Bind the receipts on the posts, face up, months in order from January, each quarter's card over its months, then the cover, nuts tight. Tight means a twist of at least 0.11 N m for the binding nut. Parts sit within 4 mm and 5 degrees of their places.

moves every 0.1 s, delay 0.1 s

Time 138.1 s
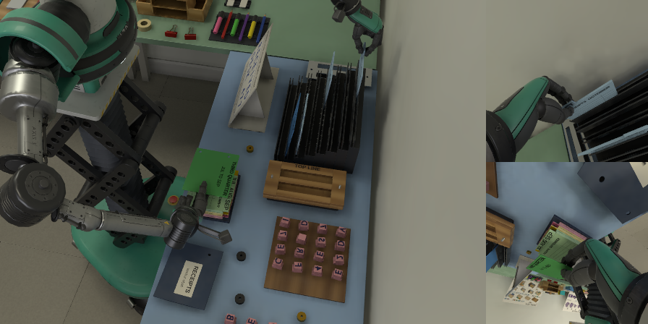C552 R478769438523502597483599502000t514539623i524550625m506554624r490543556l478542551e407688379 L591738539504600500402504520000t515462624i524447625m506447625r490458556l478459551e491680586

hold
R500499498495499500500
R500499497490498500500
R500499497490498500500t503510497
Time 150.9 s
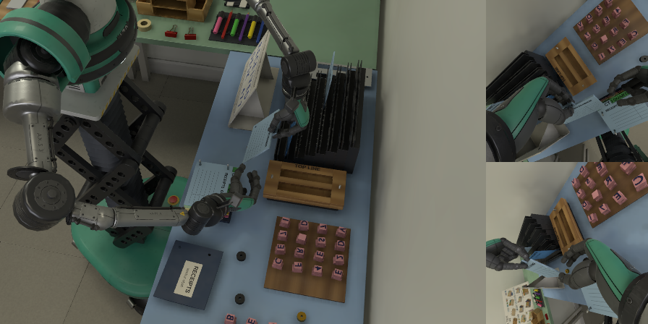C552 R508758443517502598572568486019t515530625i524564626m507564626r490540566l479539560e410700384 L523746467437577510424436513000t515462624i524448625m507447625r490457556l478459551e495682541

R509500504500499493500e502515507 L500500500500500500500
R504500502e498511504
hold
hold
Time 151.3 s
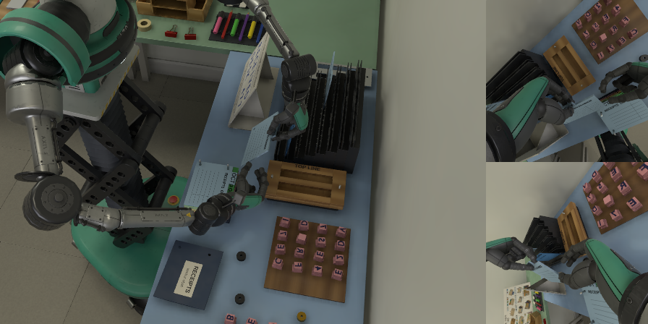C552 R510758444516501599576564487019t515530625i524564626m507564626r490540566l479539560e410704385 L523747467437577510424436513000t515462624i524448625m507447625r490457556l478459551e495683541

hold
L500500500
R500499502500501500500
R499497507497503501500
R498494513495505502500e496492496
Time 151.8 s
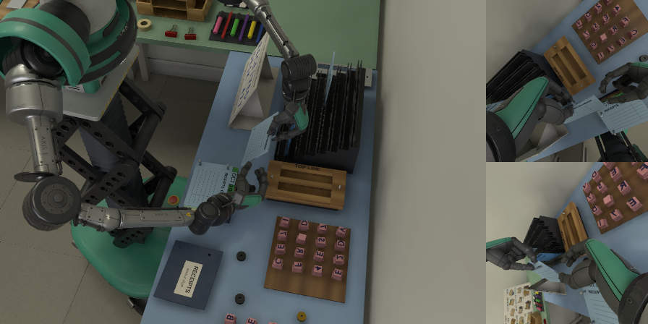C552 R511758445517501598576564486019t515530625i524564626m507564626r490540566l479539560e410703385 L523747467437577510424436513000t515462624i524448625m507447625r490457556l478459551e495683541

R499494520496505502500e500494498
R502496524498503501500t500504500i500497500m500497500
R504499523t500507500i500494500m500494500
R504501518i500494500
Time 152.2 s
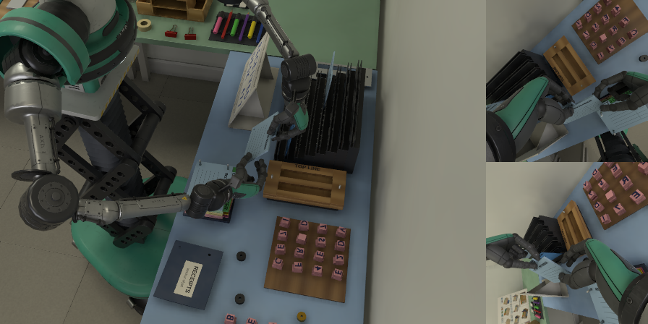C552 R511757453523506597573565479016t515532625i524563626m507562626r490540566l479539560e412702385 L523747467437577510424436513000t515462624i524448625m507447625r490457556l478459551e495682541

R502501510t500506500i500494500m500494500 Lt503488496
Rt500506500i500494500m500494500
Rt500506500i500494500m500494500
Rt500503499i500498499m500499499
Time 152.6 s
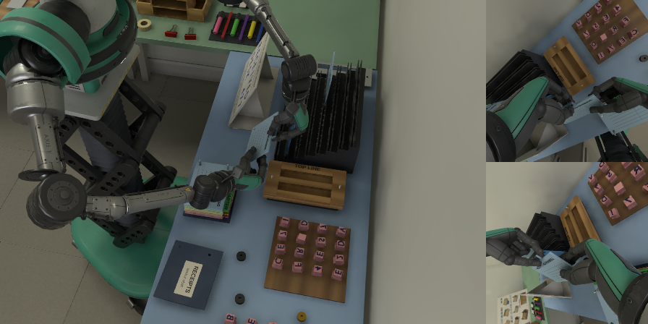C552 R512757457523506597573565479002t515538625i524555626m507555626r490540566l479539560e413702385 L523747467437577510424436513000t516462624i524448626m507447625r490457556l478459551e495683541

Rt501508497i499497498m499497498r500500499l500500499
Rt501513495i498495498m499495497r500500497l500500497
Rt502515495i498494498m499493497l501500497
Rr500500497
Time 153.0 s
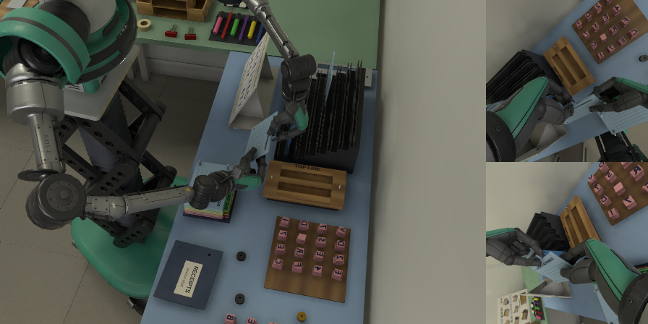C552 R512757457523506597573565479000t515540625i524555626m506555626r490540564l479539558e413702385 L523747467437577510424436513000t516462624i524448626m507447625r490457556l478459551e495683541

Ri499493497r500500497l501501497 Lt501491497i498504498m499504498
Rt501514495m500493496 Lt500497499i499502499m500501499
Rr500500497l500500498 Lt500501500i500499500m500499500
Rr500500497l500500498 Lt500501500m500499500
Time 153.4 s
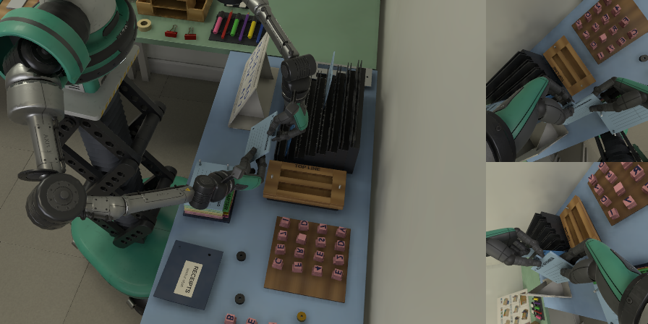C552 R512757457523506597573565479000t515540625i524555625m506555625r490540561l479540555e413702385 L523747467437577510424436513001t515463624i524447625m506446625r490457556l478459551e495683541

Lt500502500i500498500m500498500
Rm499493497r500501498l500501498 Lt500502500i500498500m500498500
Lt500505500i500493500m500494500r500501501l500501501
Lt500504500i500492500r500501502l500501504
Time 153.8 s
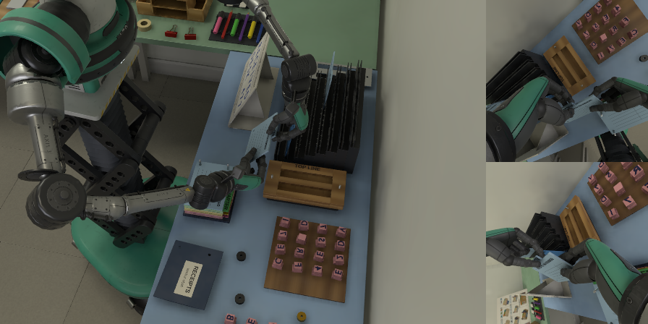C552 R512757456523506597573565479000t515540625i524555625m506555625r490540558l479540553e413702385 L523747467437577510424436513006t515465624i524445626m506443625r490457556l478459551e495682541

Rr499501499l500501499 Lt500502500i500494500r500502506l500501503
Lm500498500r500501504l501501506
L501498500r500503504l501501504
Rr500501499 L507491499r500502503l501501504
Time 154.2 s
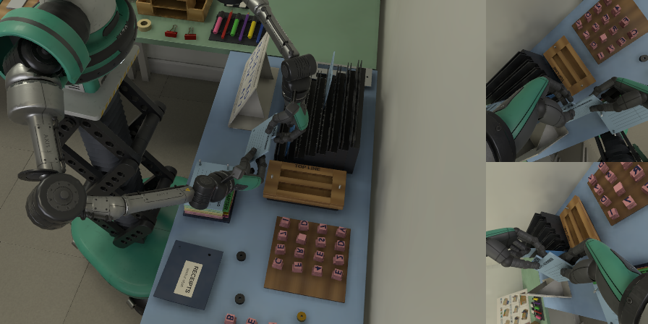C552 R512757456523506597573565479000t515540625i524555625m506555625r490541557l478541552e413702385 L523747467437577510424436513015t515468624i524438626m506438625r490459561l478461557e495682541

R499500500500500501500 L514483501500500499500r500501503l500500502
R491505498500500504500 L522481512499500495500e504486508
R483509495501501508500 L528485526498500490500r500500502
R476508491502501513500 L529490537497501486500r500499502
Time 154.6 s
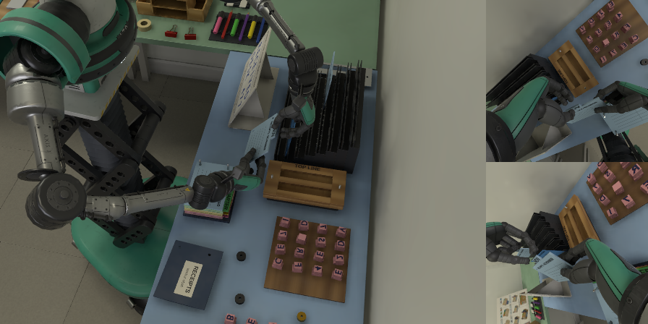C552 R510759456523507597571567479000t515540625i524555625m506555625r490542556l478541551e412701384 L530741470441580510421440513015t515468624i524438626m506438625r490461564l478461559e496678544

R474504488502501516500 L527493542497501485500
R474500486503501518500 L527495544497501484500
R474498485503501520500 L527496544497501484500e498493548
R475498483503501520500 L526497543497501484500e495493546
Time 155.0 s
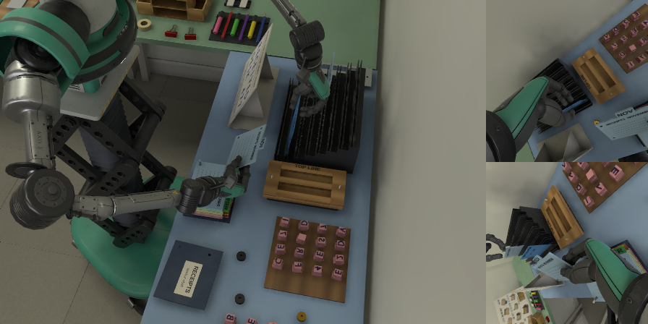C552 R499760451524508597553583480000t515540625i524555625m506555625r490542556l478541551e408691380 L543739487460591507410459517015t515468624i524438626m506438625r490460566l478461559e497675565

R475498483503500520500 L526497543497500484500
R475499484503500520500 L526497543497500484500
R475500484503500519500 L526498543497500484500
R475506485503501519500 L526500543498501484500
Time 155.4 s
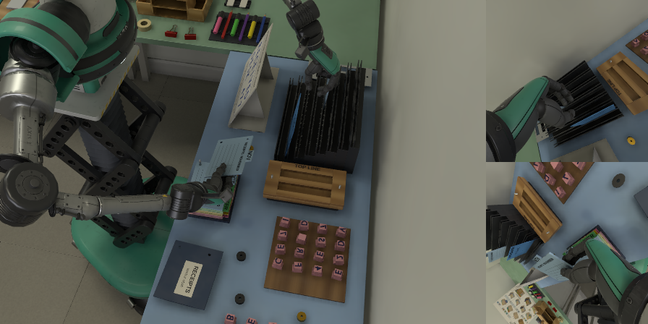C552 R489760444523511597527595483000t515540625i524555625m506555625r490542556l478541551e403685378 L555738504482598503403482518015t515468624i524438626m506438625r490460566l478461559e493675582

R475512485503501519500 L525503541498501485500e486502532
R478516487503500517500 L521507534498501487500e488502525
R483517489502500513500 L516509525498500491500
R490512494501500507500 L509507514499500495500
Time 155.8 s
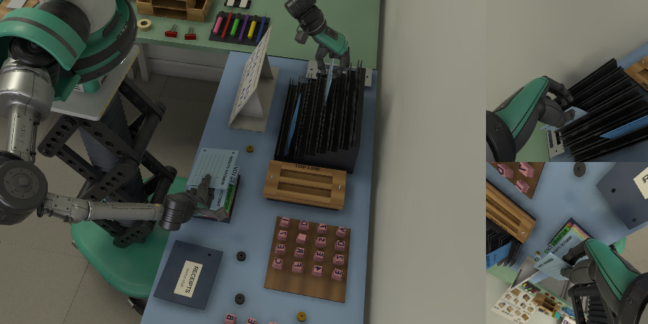C552 R479765438522512597503599487000t515540625i524555625m506555625r490542556l478541551e401684378 L565740520502600500402502520015t515468624i524438626m506438625r490460566l478461559e488676593

R496505498501500503500 L504503506
R499501500 L500501501500500499500
hold
hold
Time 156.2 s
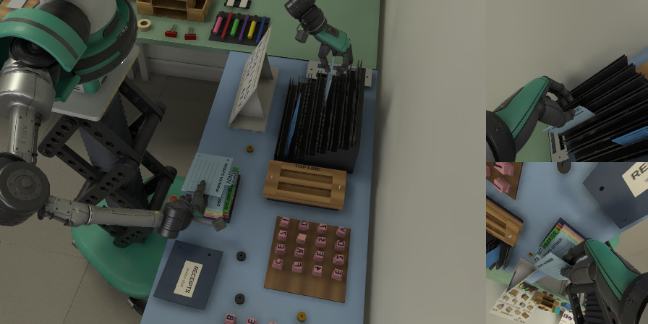C552 R477767437521512597498599488000t515540625i524555625m506555625r490542556l478541551e402685378 L567741522505600499402505520015t515468624i524438626m506438625r490460566l478461559e488677594

L500500500
R500500500 L500501500
R501502500499499501500 L500505499500500501500
R502504501499499502500 L499510498500500502500
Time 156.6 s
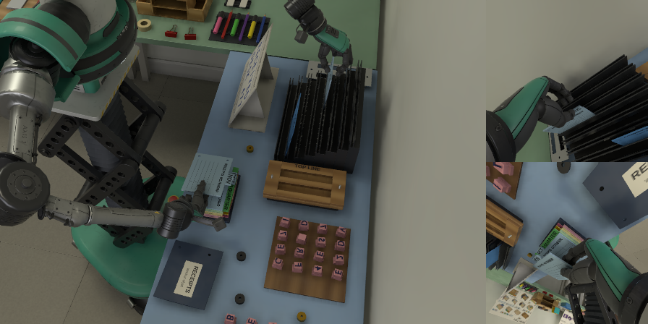C552 R477768437521512597498599488000t515540625i524555625m506555625r490542556l478541551e402685378 L567742522505600499402505520015t515468624i524438626m506438625r490460566l478461559e488677593

R502505501499499501500 L499512498
R500505501 L499512499t500499501i500504500m500502501
R500504500498500500500 L498513500t500497501i500506500m500504501
R500503501496500501500 L496515501t500496500i500506500m500505500
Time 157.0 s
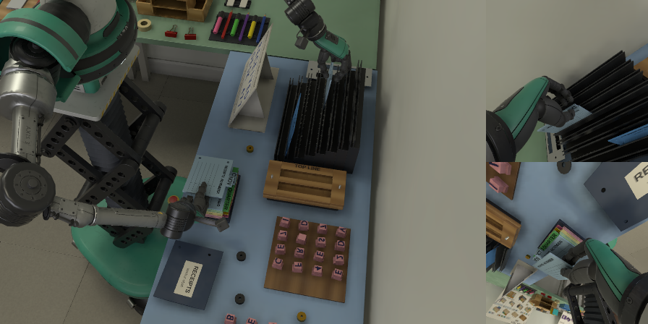C552 R478770437520514597497599486000t515540625i524555625m506555625r490542556l478541551e404686378 L566747521503600499402503520012t515467625i524441626m506440626r490460566l478461559e488679592

R500502502493500501500 L496511501t500494500i499506500m500506500
R500501502492500501500 L498505501t500494500i499506500m500506500
R500500502494500501500 Lt500495500i500505500m500506500
Lt500497499i500503499m500502499
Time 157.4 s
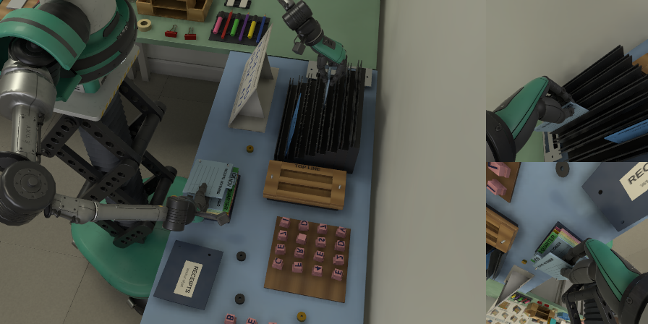C552 R478771438520523595495597477000t515540625i524554625m506555625r490542556l478541551e404684378 L565750522504600499402504520001t515463625i524447627m507446626r490460566l478461559e488680592

R500500500 Lt500492497i499505498m499502498r500500499l500500499
L500501500t501487495i498506497m499504497r500500497l501500497
Lt502484494i499504497
Lr500500497l501499497
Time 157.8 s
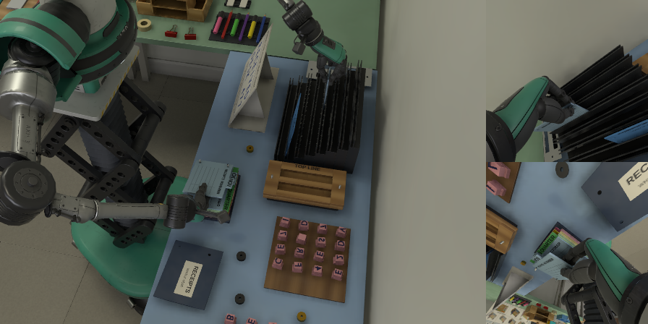C552 R478771438520524595495597477000t515540625i524555625m506555625r490542556l478541551e404684378 L565750522503600499402504520000t515462624i524448626m506447625r490460564l479461557e488680592

Rt500507498i499497499m500496499 L499495500t501486495i498506497m500504498r500500497
R500500500501500500500t499500500i500499500m500499500 L499485500t501488496l500500498
R500501500t500499500i500501500m500501500 L500470500i498508497r500500497l500500498
Rt500499500i500502500m500502500 L499457500e499482504
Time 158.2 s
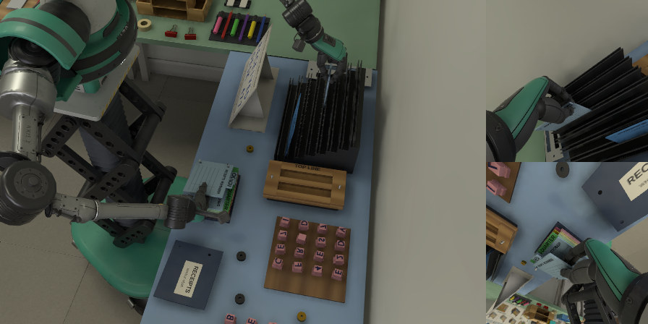C552 R478771438520523595495597477002t514538625i524555626m506555626r490542556l478541551e405685378 L565745522503600499402504520000t515461624i524447626m506446625r491460560l479460554e488679594

R499500496t500499500i500503500m500503500 L499447499r500500497l500499498e498478505
R497499487t500498500i500503500m500503500 L497444498500500501500e498479504
R496495480t500491499i500508499m500507499r500500503l500499502 L492454489501500504500e503483495
R497486477500500499500i500507499m500507499r500499504l500498505 L483470473502499509500r499499499l500499498
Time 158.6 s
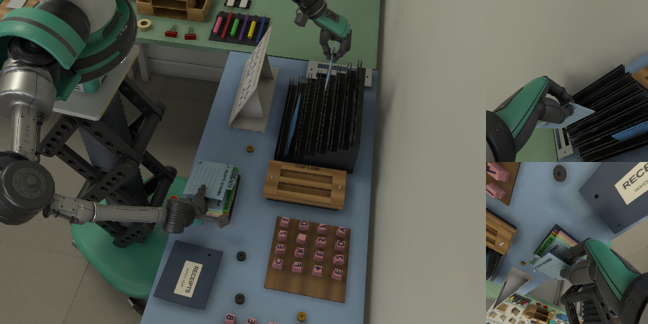C552 R477771434520523595495597477010t514535625i524560625m506560626r490542557l478541552e403684378 L563724520502600499402502519000t515461624i524448625m506446625r491460558l479459552e487670594

R504480484501499495500i500505500r500497504 L476486460503499513500
R514482497501498488500t501498500r500499505 L472496454503500514500
R522485508501497483500i500499500r500500504l501500502 L472499453503500514500r500499499
R524487512501497481500i500499500m500499500r500501503 L472501454503499515500e514495457
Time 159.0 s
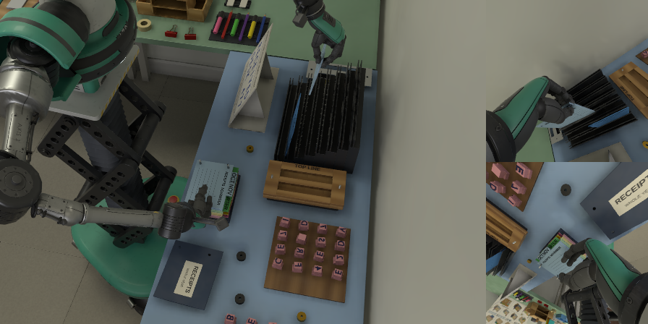C552 R482763431520519596509597478021t515529624i524565625m506565625r490540563l478539557e400682377 L552720503483599503403483519000t515461624i524448625m506446625r490459557l478458551e493668581

R524488512501498481500r500500502l501500502 L472502454503499515500e511494456
R524490512502498481500r500500502l500500502 L472505454502500514500t502487495r500498499
R524493512502498481500 L472512455502500514500
R525495511501498481500 L474520457503499514500
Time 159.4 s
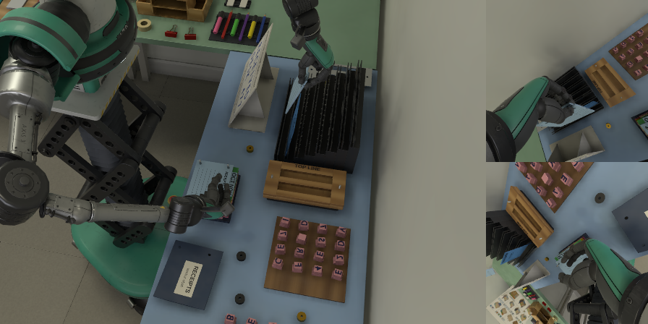C552 R492759436520512597536591481020t515530624i524564625m506564625r490540566l478539559e403685378 L539723484463593506409462517000t515461624i524448625m506446625r490457556l478458551e497668563

R525497511501498481500 L475526459503499513500
R525498512502498481500e513516505 L477531462502499511500
R524500512502498481500 L478535464501500511500
R524501512501498481500 L478536465501500511500e492519457
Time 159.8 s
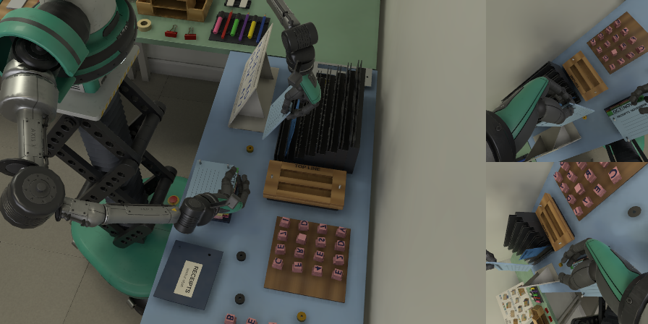C552 R502758441519505598560578484020t515530624i524564625m506564625r490540566l478539559e409692380 L529735468447584509417446514000t515461624i524448625m506446625r490457556l478458551e497675545

R522501510501498483500 L480532468502500510500
R518501508501499486500e505525511 L483526473502499507500
R512501506501500490500e501521509 L488517482501499505500
Re499512505 L494508491
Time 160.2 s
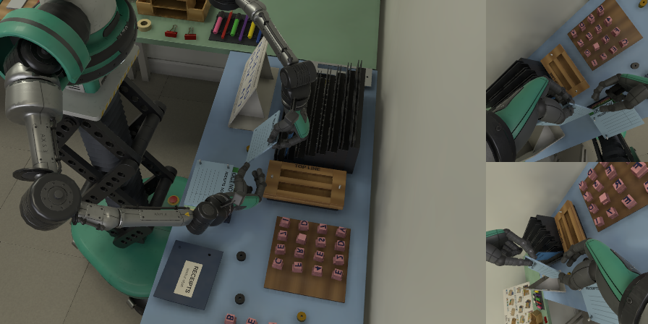C552 R510759444517501599575565487020t515530624i524564625m506564625r490540566l478539559e411702385 L521746457437577511424436512000t515461624i524448625m506446625r490457556l478458551e492681530

R502499502500500498500
hold
L500500501
hold
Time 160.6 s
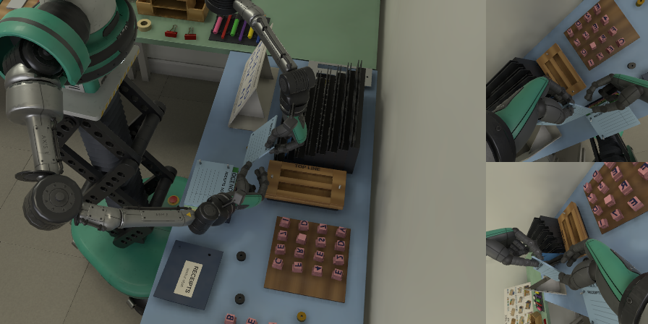C552 R511758445516500599576563487020t515530624i524564625m506564625r490540566l478539559e411703385 L521746456437577510424436513000t515461624i524448625m506446625r490457556l478458551e491682529

hold
R500496503494501502500e500494497
R502493508489501503500e502486494
R503492515488501503500
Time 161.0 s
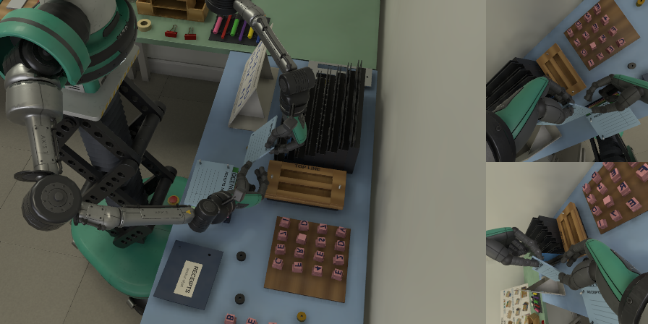C552 R511757446517508598575564482020t515530624i524564625m506564625r490540566l478539559e411701384 L521747456437577510424436512000t515461624i524448625m506446625r490457556l478458551e491682529

R504496520491501502500t500503500i500498500m500498500
R504499523495500501500t500505500i500496500m500496500
R503502522i500495500m500496500
R502502513499500500500t500505500i500495500m500496500
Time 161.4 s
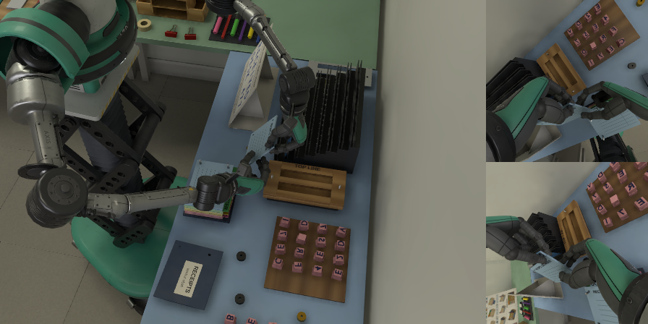C552 R513757454518516597573564476012t515534624i524561625m506561625r490540566l478539559e417697384 L521747456437577510424436512000t515461624i524448625m506446625r490457556l478458551e491682529

Rt500504500i500495500m500496500 Lt503487496m499506497
Rt500504500i500495500m500495500
Rt500504500i500495500m500495500
Rt500504500i499495500m500495500
